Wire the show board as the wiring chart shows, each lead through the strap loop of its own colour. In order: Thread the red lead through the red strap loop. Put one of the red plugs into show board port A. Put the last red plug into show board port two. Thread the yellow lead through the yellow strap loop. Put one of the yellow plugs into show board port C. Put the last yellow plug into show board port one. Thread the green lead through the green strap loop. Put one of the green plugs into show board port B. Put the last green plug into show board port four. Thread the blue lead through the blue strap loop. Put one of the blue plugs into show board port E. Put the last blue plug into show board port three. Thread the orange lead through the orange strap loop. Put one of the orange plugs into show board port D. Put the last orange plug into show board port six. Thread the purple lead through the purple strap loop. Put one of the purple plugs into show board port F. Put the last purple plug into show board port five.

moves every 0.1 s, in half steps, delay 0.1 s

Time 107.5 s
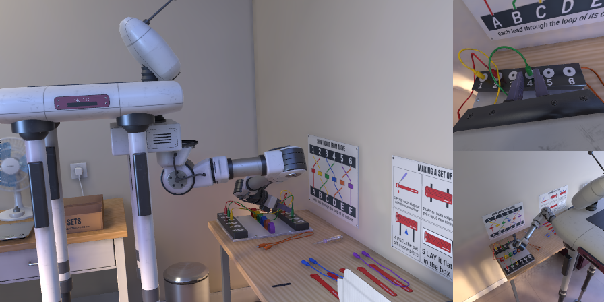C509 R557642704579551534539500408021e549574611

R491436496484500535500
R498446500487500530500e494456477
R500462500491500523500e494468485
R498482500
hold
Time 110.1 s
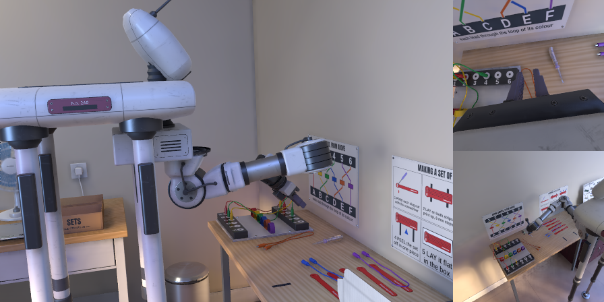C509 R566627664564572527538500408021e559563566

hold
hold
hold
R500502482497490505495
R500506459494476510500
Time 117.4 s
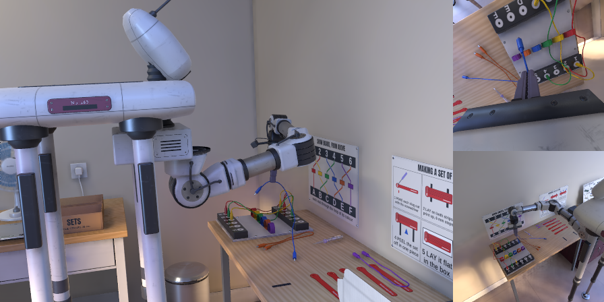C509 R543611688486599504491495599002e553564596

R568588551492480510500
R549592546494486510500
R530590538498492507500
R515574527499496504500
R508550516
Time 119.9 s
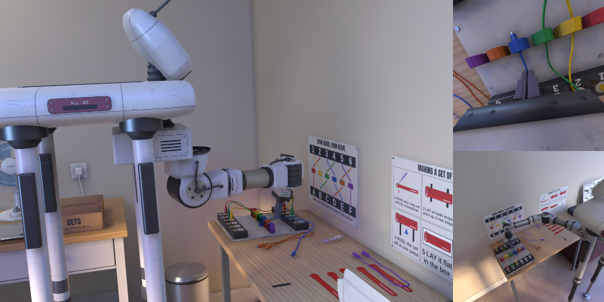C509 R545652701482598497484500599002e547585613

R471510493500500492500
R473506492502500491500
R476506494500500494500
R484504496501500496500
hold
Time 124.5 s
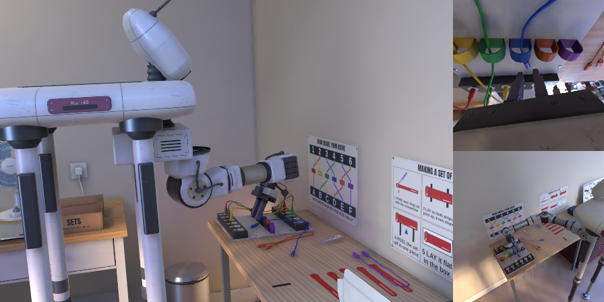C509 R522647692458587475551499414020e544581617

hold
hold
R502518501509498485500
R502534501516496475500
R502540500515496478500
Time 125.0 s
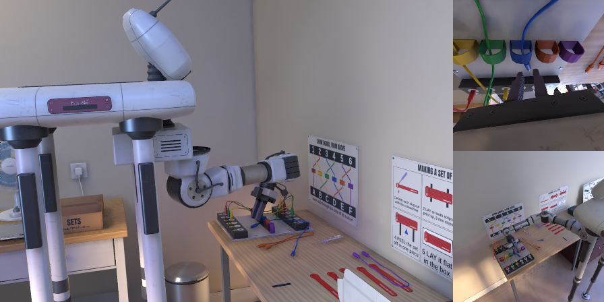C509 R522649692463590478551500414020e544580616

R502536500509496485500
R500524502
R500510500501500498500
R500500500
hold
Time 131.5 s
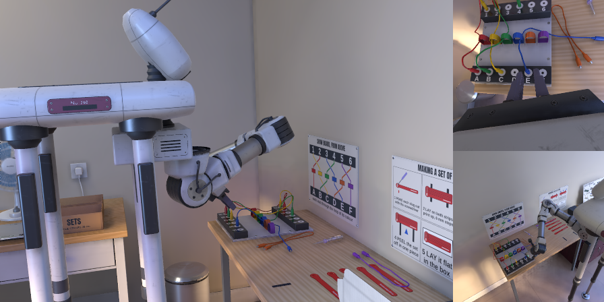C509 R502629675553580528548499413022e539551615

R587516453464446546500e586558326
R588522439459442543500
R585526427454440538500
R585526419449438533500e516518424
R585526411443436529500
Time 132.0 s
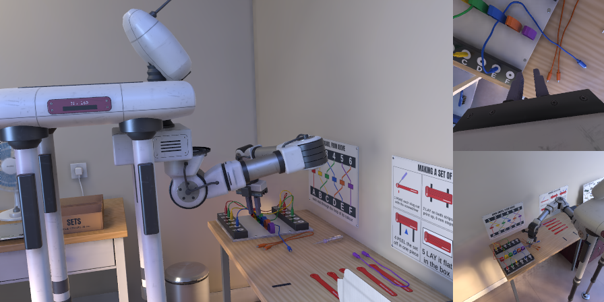C509 R521633662511599513581499441022e558562576

R584526409440436523500
R580530410438438517500
R575538419442444508500
R565544432451452502500
R550542452465466499500e496504534
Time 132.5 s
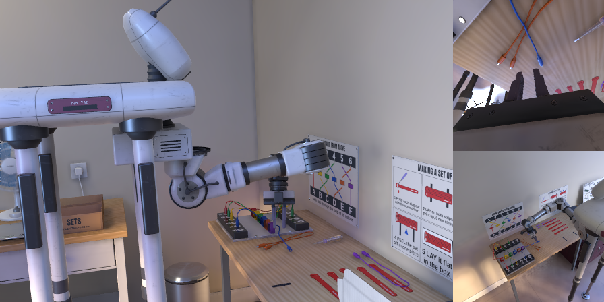C509 R543642639497592461600500494022e559565574

R532536471477478498500e496500526
R516520488e497498519
R505508497
hold
hold
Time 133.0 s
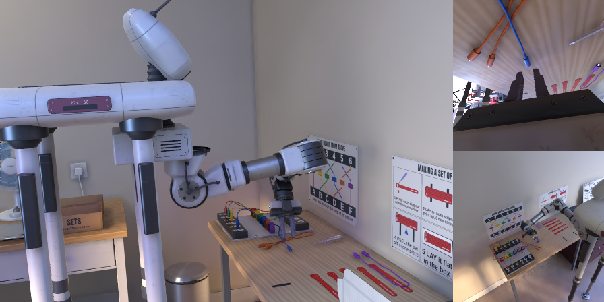C509 R549648633504586449600500507022e558566579

hold
R500514500
R500530498500498500500
R501540496
R501538498
R501532498
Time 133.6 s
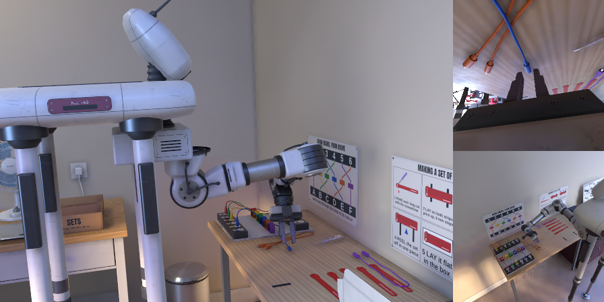C509 R549653633504586449600500508022e559568580

R500526500
R500516500
hold
hold
R500502500502500500478
hold
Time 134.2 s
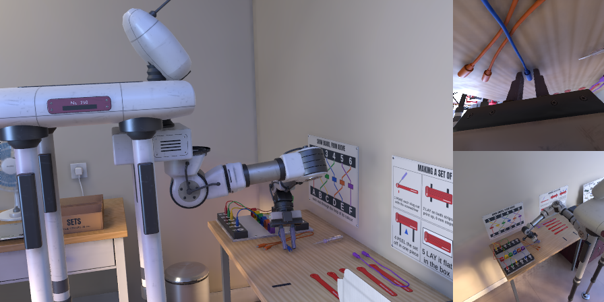C509 R549657632504586449600500508022e559571581

hold
hold
hold
hold
R502490500502502501500
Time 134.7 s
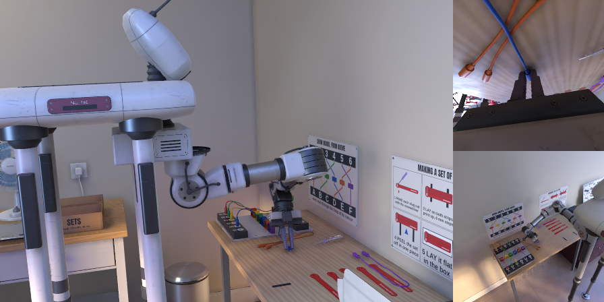C509 R549657633504586449600500508011e559571580

R500468500506506500500
R502440516515512500500
R505420544521516501500
R513418575525520500500
R515426601527522500500
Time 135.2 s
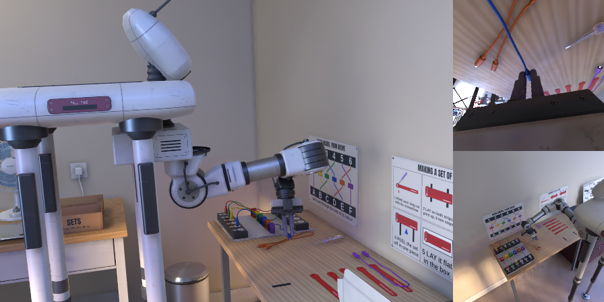C509 R550647636501590457600500501011e559566576

R517436617529522499500
R516438622530520497500
R518438623530520497500
R518438623530520495500
R517440624529522493500
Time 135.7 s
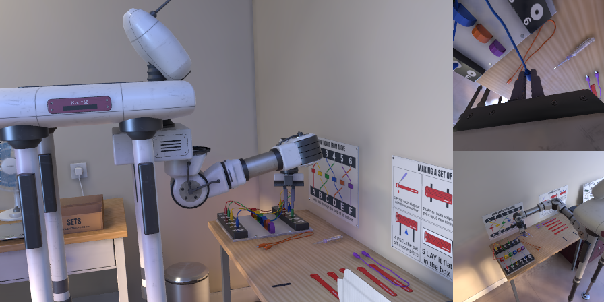C509 R555629667496598483598500481011e556562586

R517444624532526490500
R515452624538534486500
R513466625545546481500
R508484622551558473500
R503500613553566466500
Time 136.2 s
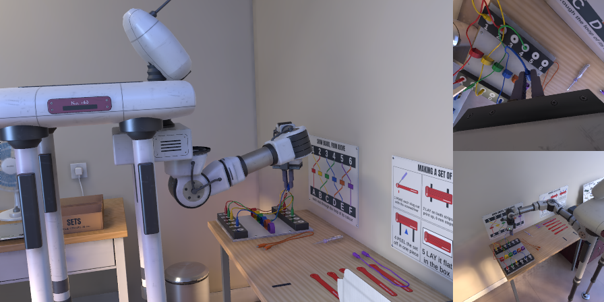C509 R558617698508599513588499452011e551559599

R501520595551568458500
R501536576549564449500e468492553
R500552549544554446500
R501562520538540447500
R502566500530526453500
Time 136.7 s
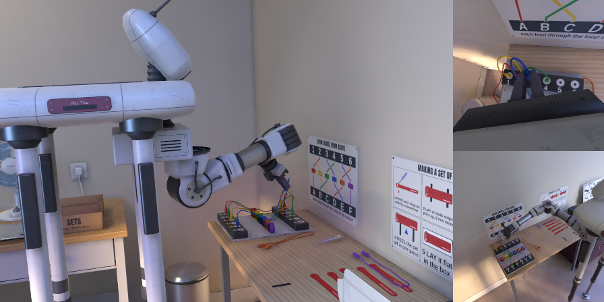C509 R559624717557575533551499414011e544556611

R500568492521518462500
R499562494516514471500
R499554496509510479500
R501536498
R501518498501502496500
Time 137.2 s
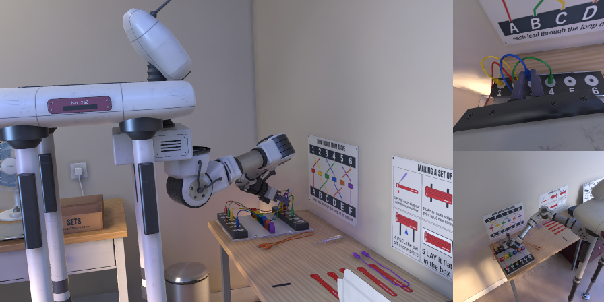C509 R559639716579551534539500408011e540566620

hold
hold
hold
R500510500499500502500
R502520501497500505500
R502524501
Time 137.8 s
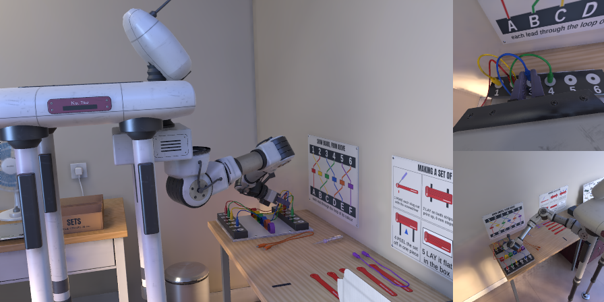C509 R559641716580550534539500408011e540568621

R502522500
R500520500
R500524500
R500528500
R500532498
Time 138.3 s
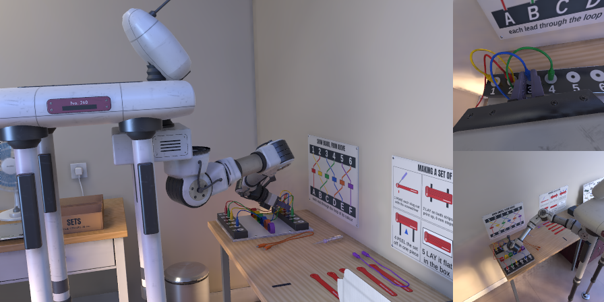C509 R560645716579551533539500408011e539571622

hold
hold
R500516500e499500502
R500510500e500492498
R500504500
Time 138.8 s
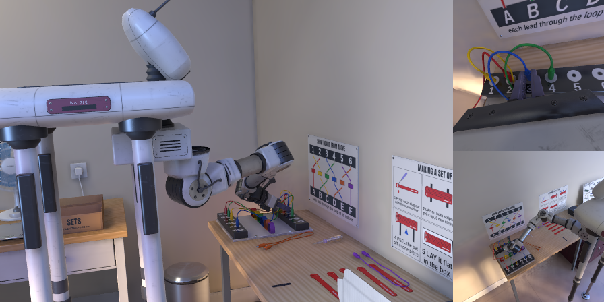C509 R560646716580550534539500408011e539572623

R500500498
R500498498
hold
hold
R498498499500500500540
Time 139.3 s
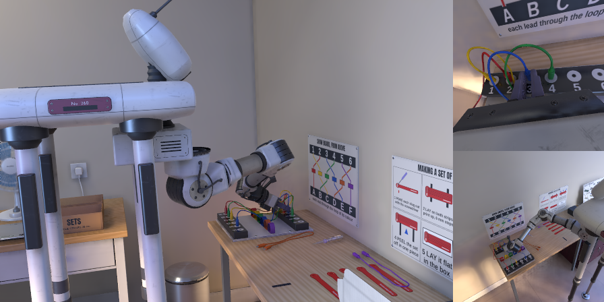C509 R560646716579552533539500408011e539571622

R498498499500500500540
R498498499500500500540
R500498498498500500540
R500498500500500500537
hold
hold
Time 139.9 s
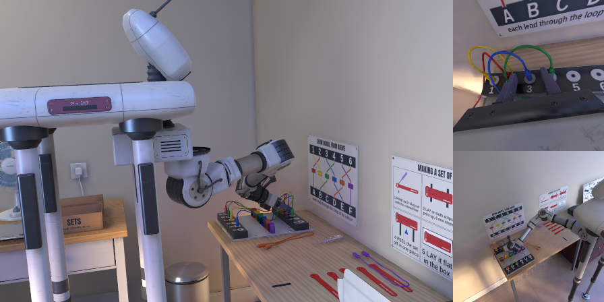C509 R560645716579552534539500408051e539570622

hold
R490494494
R474484488
R463466483498500507500
R461448483492500516500
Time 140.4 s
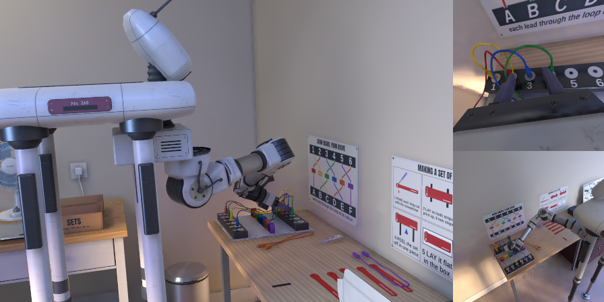C509 R556644715578552534539500408057e539569622

R473436484486496528500
R486430485479486538500
R494440475477464539500
R492466461479436532500e551456390
R491492447481418523500
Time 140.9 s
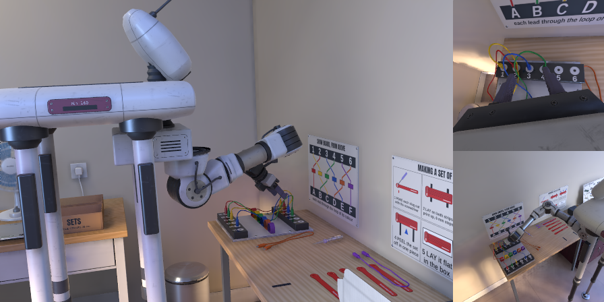C509 R551629710556575535554499416057e545558611

R492504442484410517500
R490510443483408513500
R490512445484410508500
R491512447483410504500
R490512445482410502500
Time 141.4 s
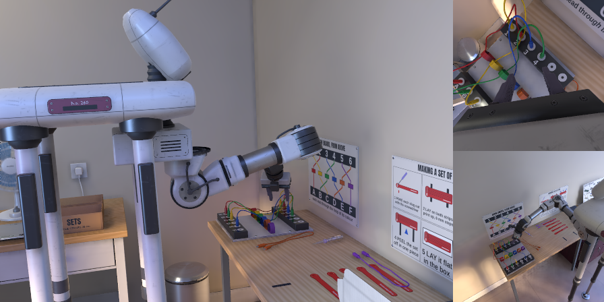C509 R548630696513587548597499476057e555555583

R490512443480408501500
R489512441481408497500
R490512443482408492500
R490514443483408490500
R490514443483408488500
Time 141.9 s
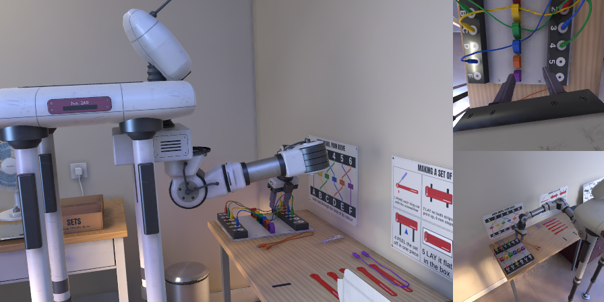C509 R546633683485593533589499545057e559565574

R490514443486408485500
R490512443487408483500
R489514441491410482500
R490514443493410479500
R491518440497410478500
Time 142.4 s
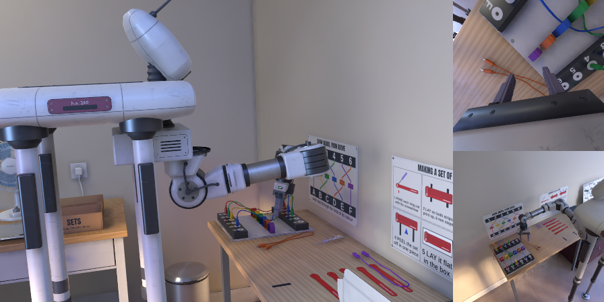C509 R543636667482598505523499597057e559567575

R491522440501410479500
R491530440503412481500
R489536447504424484500
R490536459503444489500
R496528474502466493500
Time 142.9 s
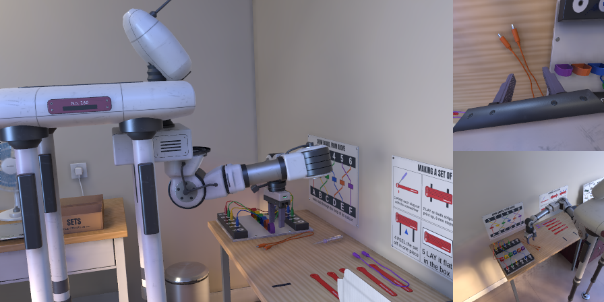C509 R540643653498600499452500588057e560567567

R499514488501484498500
hold
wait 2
R500500500500500500460
R498502500
R486512495500504500500
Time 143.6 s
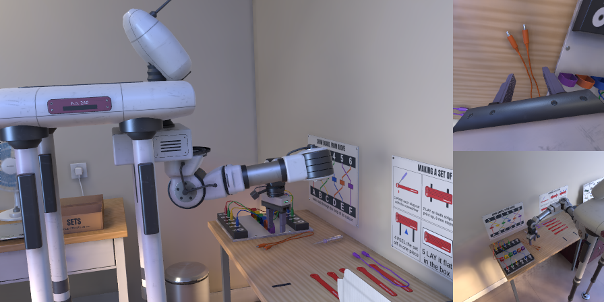C509 R540646651500600500443500582057e560568564

R474524488500508500500
R462536481500510500500
R458540480500510500500
R463542483500508500500
R474540486500506500500
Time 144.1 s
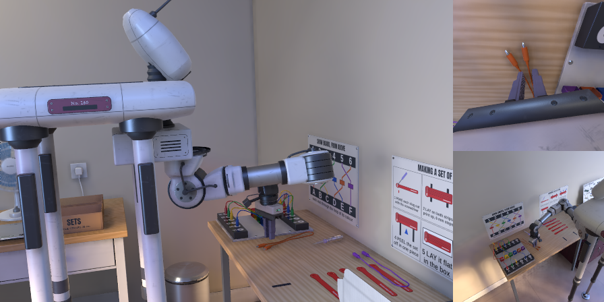C509 R532653647500600500449500586017e560570564

R485536491500504500500
R493528498
R500516500
hold
hold
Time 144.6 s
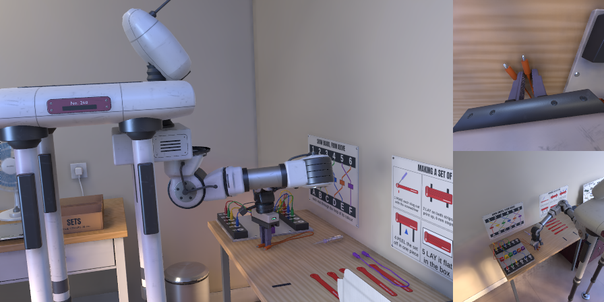C509 R529659646500600500451500587017e560574565

R512508507
R522506513
R533504518
R533504518
R535504518502498500500
R534504520500496500500
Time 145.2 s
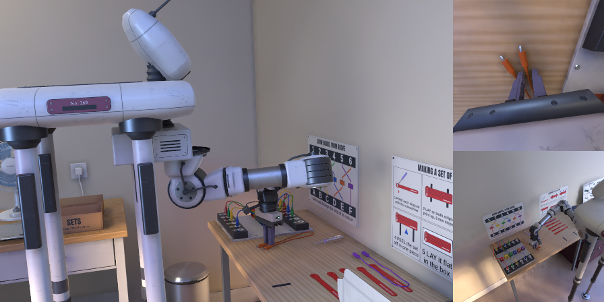C509 R534659648500600500451500587017e560574566

R532504521502492500500
R530504519502490500500
R529504517500488500500
R527504516500488500500
R519504512502490500500
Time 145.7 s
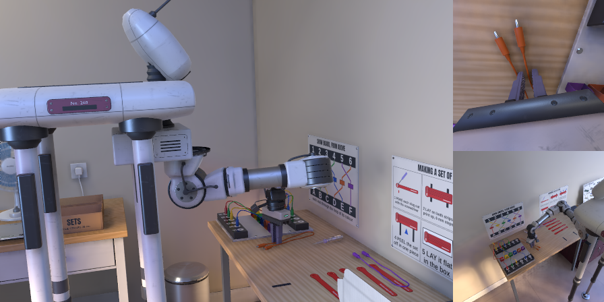C509 R541659652500600499445500584017e560575568

hold
hold
hold
R504504501500500500484
hold
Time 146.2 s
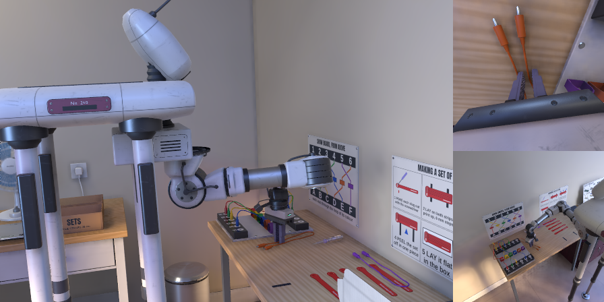C509 R543659653500600500442500581016e560575569

hold
R502504501
hold
hold
R499500502
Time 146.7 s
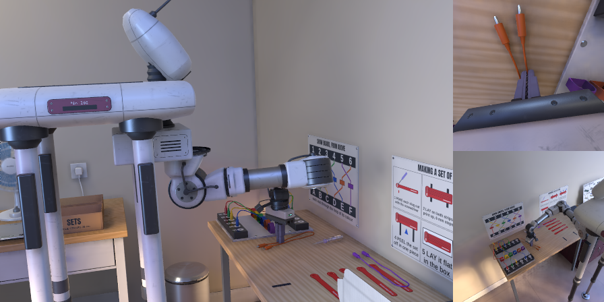C509 R543659653500600499442500581002e560575568

R497478503502500500500
R497450503
R495414505501504498500
R490390509503508497500
R485374514505510497500
